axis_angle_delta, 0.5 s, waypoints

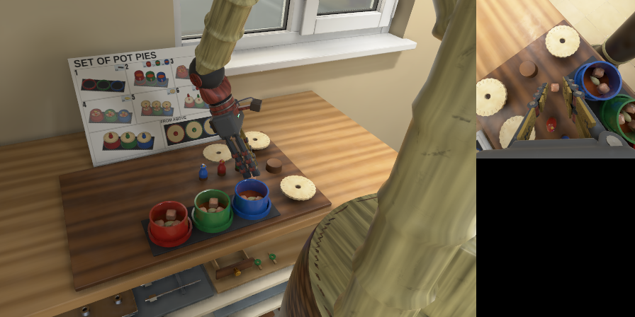R 578 14 68, -21 -38 -90, -87 50 -1, 33. Base. Camera -113 337 651, 74 -31 -59, -34 -94 6

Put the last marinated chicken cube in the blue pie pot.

position: 0.0 -0.4 -1.4; rotation: -0.03 0.03 -1.00 2.0
base: 0.0 0.0 0.0
